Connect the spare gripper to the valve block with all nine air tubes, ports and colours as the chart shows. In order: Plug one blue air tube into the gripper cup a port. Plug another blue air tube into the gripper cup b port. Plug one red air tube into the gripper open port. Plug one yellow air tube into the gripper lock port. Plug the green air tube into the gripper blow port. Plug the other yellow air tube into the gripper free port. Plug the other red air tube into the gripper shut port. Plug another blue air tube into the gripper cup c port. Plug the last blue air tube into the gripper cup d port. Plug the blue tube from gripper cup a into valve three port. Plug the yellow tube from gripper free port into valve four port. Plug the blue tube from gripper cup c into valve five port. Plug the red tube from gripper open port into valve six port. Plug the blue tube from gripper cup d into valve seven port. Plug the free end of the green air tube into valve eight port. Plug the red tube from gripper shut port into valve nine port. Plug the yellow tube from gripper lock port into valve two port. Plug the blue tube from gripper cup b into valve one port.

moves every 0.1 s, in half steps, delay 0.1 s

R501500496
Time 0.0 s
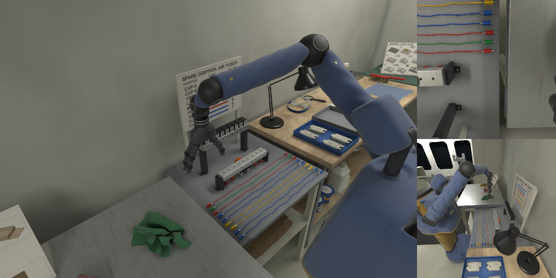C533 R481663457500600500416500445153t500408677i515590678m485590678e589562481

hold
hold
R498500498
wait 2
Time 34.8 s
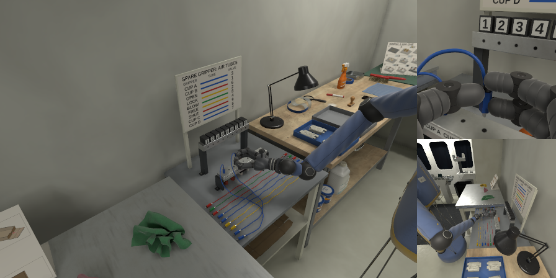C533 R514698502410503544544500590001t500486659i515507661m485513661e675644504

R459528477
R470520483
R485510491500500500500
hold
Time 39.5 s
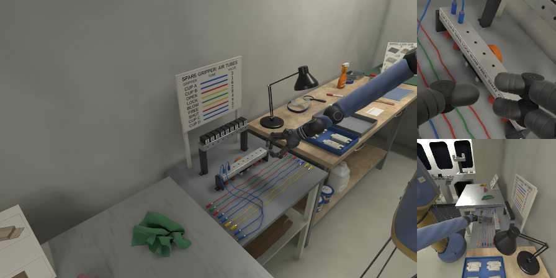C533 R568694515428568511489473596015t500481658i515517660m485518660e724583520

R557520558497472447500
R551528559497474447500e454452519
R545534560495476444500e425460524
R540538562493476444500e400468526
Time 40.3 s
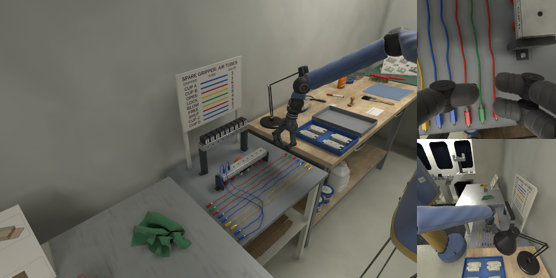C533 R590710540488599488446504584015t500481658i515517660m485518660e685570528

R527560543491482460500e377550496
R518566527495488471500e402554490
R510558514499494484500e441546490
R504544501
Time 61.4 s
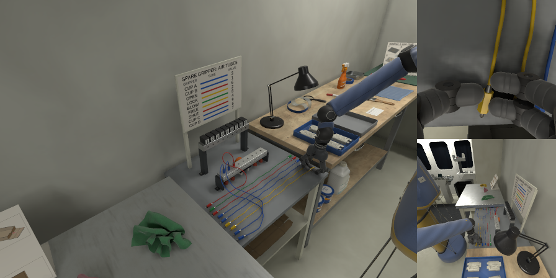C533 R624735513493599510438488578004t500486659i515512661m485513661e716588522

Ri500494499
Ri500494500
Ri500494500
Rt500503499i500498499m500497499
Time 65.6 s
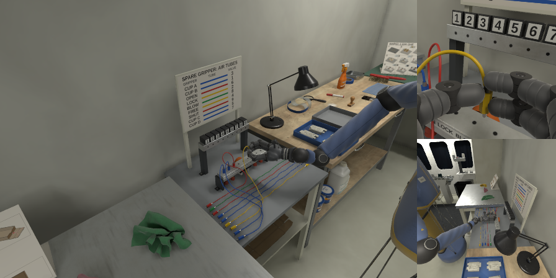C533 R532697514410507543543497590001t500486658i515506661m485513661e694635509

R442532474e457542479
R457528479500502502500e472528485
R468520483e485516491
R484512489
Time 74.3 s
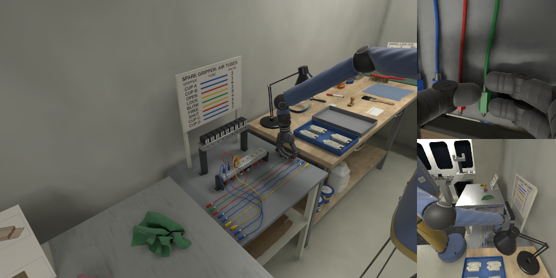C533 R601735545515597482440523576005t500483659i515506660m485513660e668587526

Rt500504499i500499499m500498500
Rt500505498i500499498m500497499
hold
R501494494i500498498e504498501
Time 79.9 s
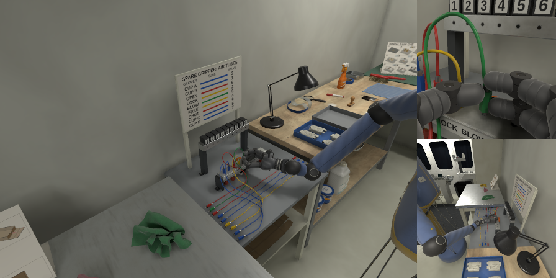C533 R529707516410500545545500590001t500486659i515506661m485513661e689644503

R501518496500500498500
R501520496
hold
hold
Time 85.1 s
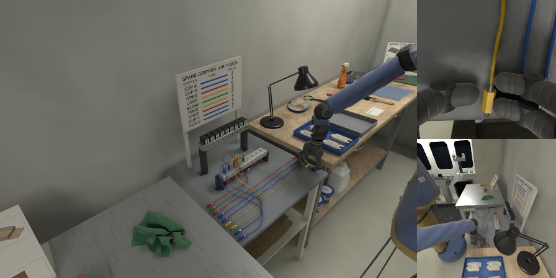C533 R621735520492599509438488578015t500481658i515518660m485518660e714587522

hold
hold
Rt500504500i500495500m500495500
hold
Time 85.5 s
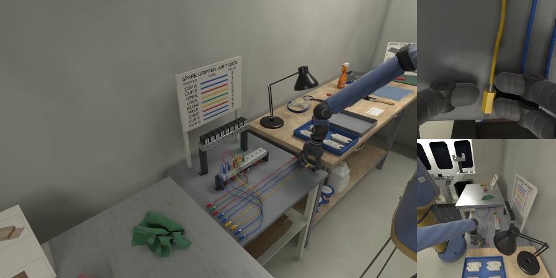C533 R621735520493599510438488578013t500482658i515517660m485517660e713587522

Rt500504500i500495500m500495500
Rt500504500i500495500m500495500
Ri500495500m500495500
Rt500498500i500495500m500501500
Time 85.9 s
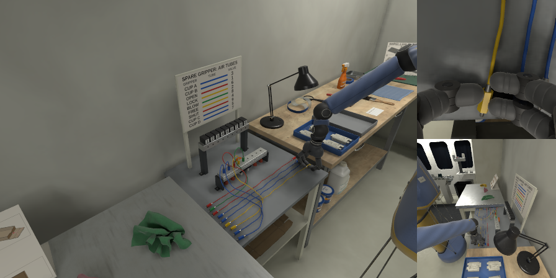C533 R621735520493599510438488578004t500486659i515511660m485512661e713587522

Ri500495500
Ri500494499m500501499
Ri500494500
Rt500501500i500499500
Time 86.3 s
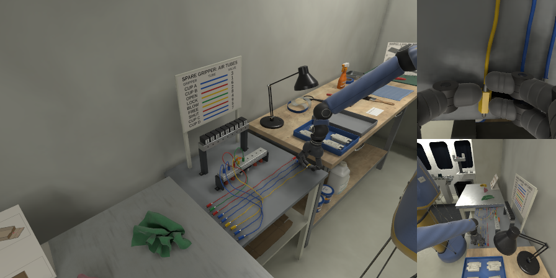C533 R621735520493599510438488578004t500483659i515507661m485513660e713587522

Rt500504499i500499499m500497499
Rt500505498i500499498
R499496496i500498498
R499486496m500497499
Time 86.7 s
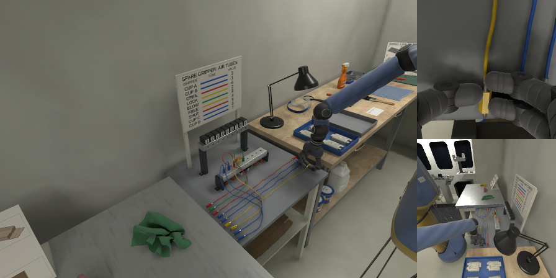C533 R621735520493599510438488578003t500485658i515507660m485513660e714587522

R497472495i500497498
R495458493t500504498
R495450493t500503499
R493450493e531476495
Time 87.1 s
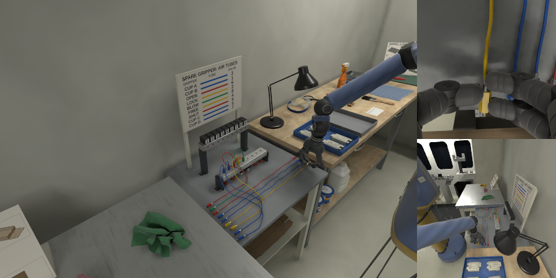C533 R621726520492599510438488578003t500485658i515507660m485513660e716583522

R493464493e525480496
R495482495
R499498496
hold
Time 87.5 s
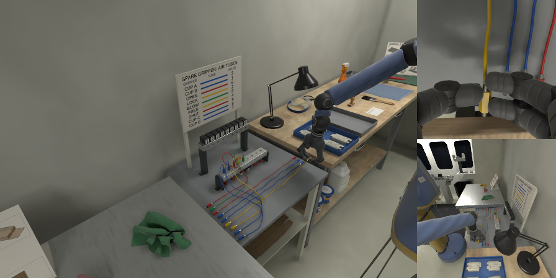C533 R620721519493599510438488578003t500485659i515507660m485513660e716581523

Rt500504498
R501496496t500505498i500495498m500496498
R502472498t500508496i500493496m500493497
R504442501t500509495i500492495m500492496
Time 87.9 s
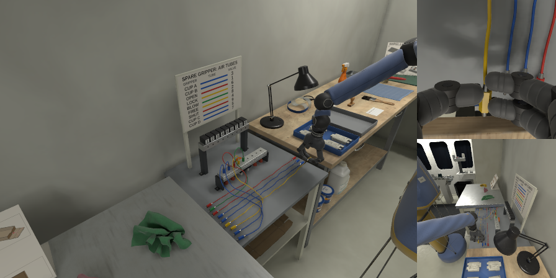C533 R620719519493599510438488578002t500486659i515507661m485513660e717580523

R507414505
R509398506t500510495i500491495m500491496e562456484
R511388506t500510494m500491495e564450482
R507386505500500502500t500511494e569454477
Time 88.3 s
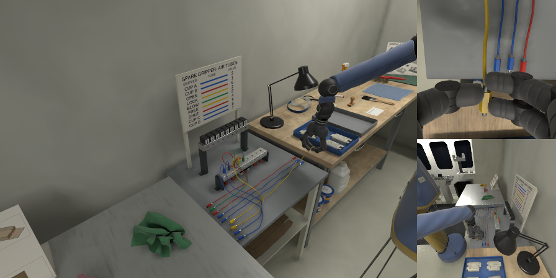C533 R623698521492599510438487578002t500486659i515507661m485513661e725570521

R487406508499500516500t500511493i500490494m500490494
R462436508498498534500t500512493m500489494
R446470505500498547500i500489493
R437494504503498553500
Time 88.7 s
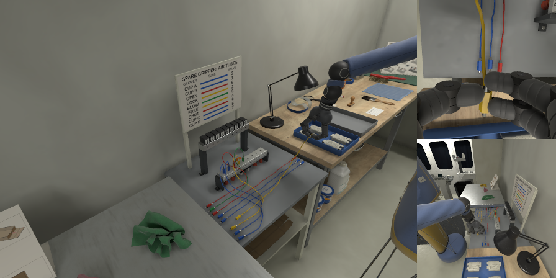C533 R616683523471595510442474577001t500486659i515507661m485512660e741567515

R432508505503498557500t500513492i500488493m500488494
R430510505502500559500
R428512504500506559500
R426514506498512559500
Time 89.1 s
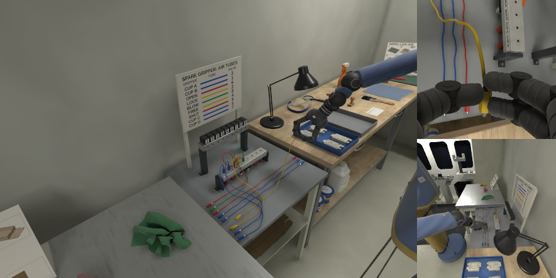C533 R599684524436576511457453577001t500486659i515506661m485512661e751574509

R424516505497520556500
R422518503493526554500e481550505
R423522501487528551500e459560513
R423522501484530548500e449574514
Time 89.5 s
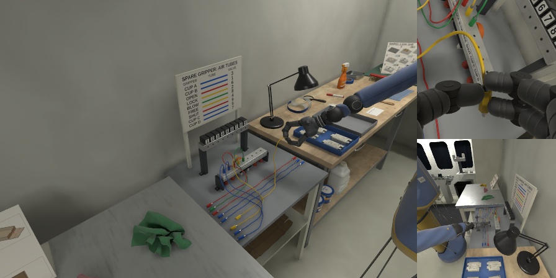C533 R582686526415549520490449585001t500486659i515506661m485512661e745584511

R427524500480532545500e443584511
R429524500479532543500e436586509
R429524498476530545500
R427524498474528544500
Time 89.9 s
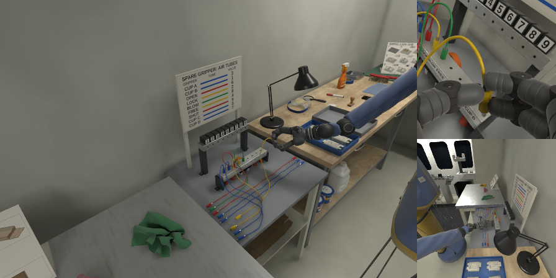C533 R566690527409527533523467591001t500486659i515506661m485512661e729602514

R426526496474524544500
R422530491477520543500e420608482
R425534485482516537500e420600479
R428534482485512528500e427588476
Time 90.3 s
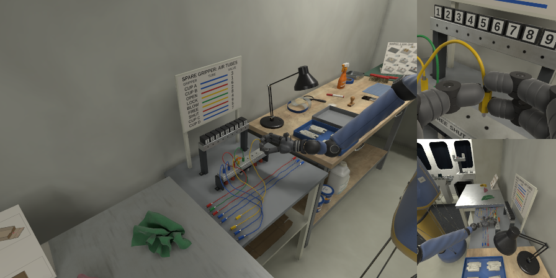C533 R550695527409507542541494591001t500486659i515506661m485512661e710624512

R435536477493508517500e441566478
R445536475
R457530477
R470520483500502500500
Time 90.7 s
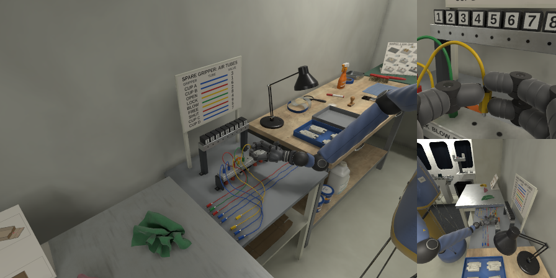C533 R538702523410502544545500590001t500486659i515506661m485512661e696636508

R484510487
R495506493
hold
hold
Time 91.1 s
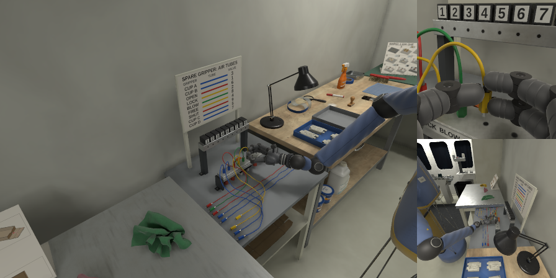C533 R535703521411502545545500589001t500486659i515506661m485512661e694638507

R500504498500500498500
R500506500
R500508500502500498500
R500508500
R500508498
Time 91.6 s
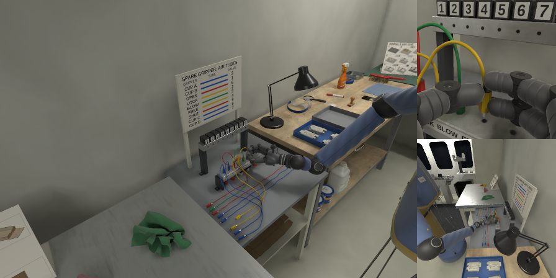C533 R536705522411502545545499589001t500486659i515506661m485512661e694638507

R501506496
R501508496
R500508498e510492504
R498510498
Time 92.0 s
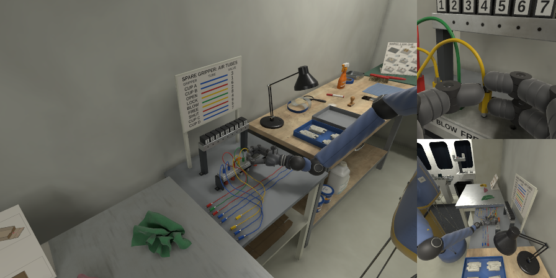C533 R536706522411502545545499589001t500486659i515506661m485512661e693638507

R500512498
R500516498500500498500
R500518498
R503520496
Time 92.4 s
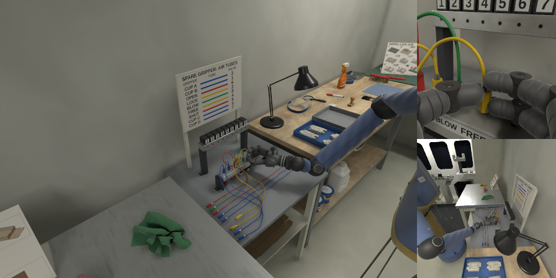C533 R535707522411502545545499589001t500486659i515506661m485512661e693639506

R503520496
R500516498
hold
hold
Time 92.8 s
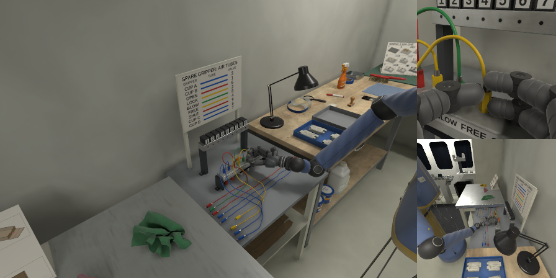C533 R536708522411502545545499589001t500486659i515506661m485512661e693639506

R499508496t500513492i500490493
R497502493t500506495i500498496m500496496
R497500493t500498499i500508499m500503499
R501500492t500495500i500511499m500505499
R516498487t500494501i500510500m500505500
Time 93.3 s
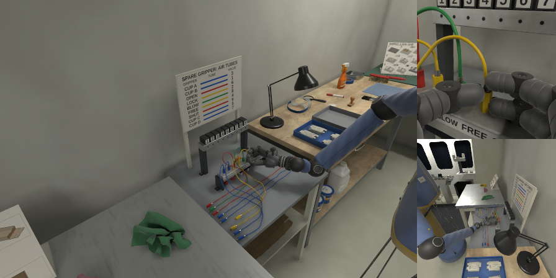C533 R535708522411503545545499589004t500486658i515511660m485514660e693639506

R536494482500500498500i500506500m500504500e542482505
R558486481502496490500t500498500i500502500m500502500e568452518
R571476486504492478500m500501500e593422528
R580470497504488466500m500499500e610390535
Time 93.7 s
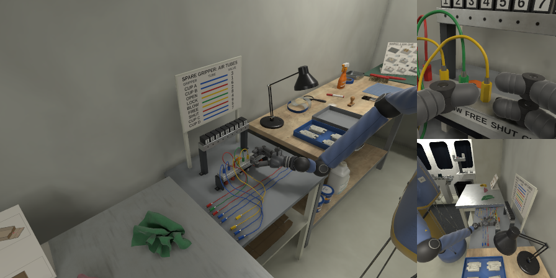C533 R545706519410508543543495590015t500481659i515518660m485518660e704631509

R580464505505484458500e616368534
R582460508505478456500e620356524
R586458508506474454500e622354510
R585464510504470452500e616360499
